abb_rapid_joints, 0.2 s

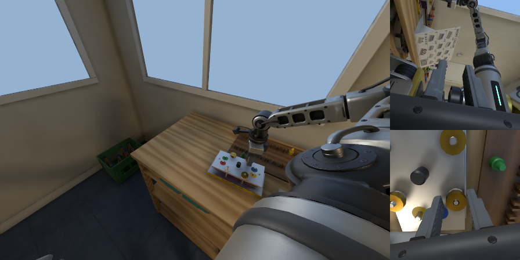R joints 52 108 -85 113 -92 58 157, 236 -504 865, -1 0 -100, 49 -87 0, 35. L joints 103 52 -147 108 -159 -66 126, 302 102 1001, -32 -95 0, -1 0 100, 25. Torso joints 431. Base. Camera 105 -58 1320, 60 -54 -59, -67 -75 0
T_ROB_R: MoveAbsJ [52.0,107.6,-84.6,113.0,-91.7,57.6,157.0], vmax, fine, tool0;
T_ROB_R: g_MoveTo 34.6;
T_ROB_L: MoveAbsJ [103.4,51.8,-147.4,108.4,-158.7,-65.6,126.3], vmax, fine, tool0;
T_ROB_L: g_MoveTo 24.7;
Set_torso [431.3];
Set_base [0.0,0.0,0.0];

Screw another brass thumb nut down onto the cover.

T_ROB_R: MoveAbsJ [52.0,107.7,-84.5,112.9,-91.6,57.7,155.9], vmax, fine, tool0;
T_ROB_R: g_MoveTo 41.6;
Set_base [-0.1,-0.1,0.0];
